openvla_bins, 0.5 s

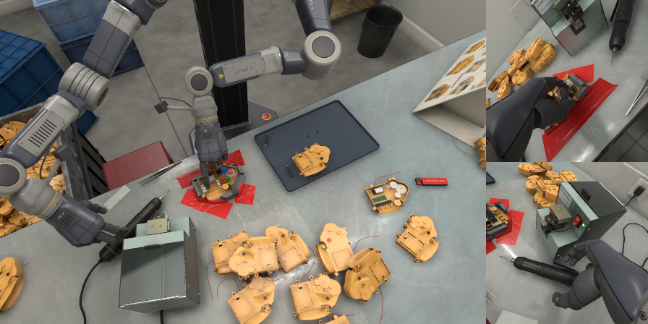R -309 140 696, 17 24 96, 73 62 -28, 60, tips 15 10 124, 23 84 125, 6 85 125, -10 40 66, -21 39 60. L -92 9 828, 5 51 86, -17 -84 51, 0, tips 33 -79 94, 28 -109 121, 5 -40 64, -10 -37 59, -22 -38 54. Base. Camera 738, -4 -51 -86

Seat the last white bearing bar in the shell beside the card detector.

128 128 128 128 128 128 161 128 128 128 128 128 128 128 128 128 128 128 128 128 128 128 128 128 127 128 128 128 0 128 128 128 128 130 129 128 128 128 128 128 128 128 128 128 128 128 128
